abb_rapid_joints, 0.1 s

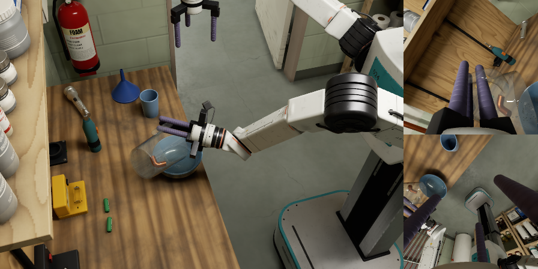R joints 122 59 83 87 48 144 152, 593 -394 356, 0 0 -100, 0 -100 0, 116. L joints 123 -11 30 95 -28 78 -83, 755 -155 238, 87 -48 12, -27 -66 -70, 18. Torso joints 784. Camera 861 642 1117, -18 -63 -76, -96 28 0
T_ROB_R: MoveAbsJ [121.6,59.0,83.3,86.6,48.2,144.3,152.3], vmax, fine, tool0;
T_ROB_R: g_MoveTo 116.0;
T_ROB_L: MoveAbsJ [123.5,-11.0,29.7,95.3,-27.8,78.5,-83.4], vmax, fine, tool0;
T_ROB_L: g_MoveTo 17.5;
Set_torso [784.3];

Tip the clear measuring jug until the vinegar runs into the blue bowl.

T_ROB_R: MoveAbsJ [121.7,59.0,83.3,86.6,48.2,144.4,152.3], vmax, fine, tool0;
T_ROB_L: MoveAbsJ [122.2,-10.9,30.8,95.7,-30.0,81.8,-89.4], vmax, fine, tool0;
T_ROB_L: g_MoveTo 0.0;
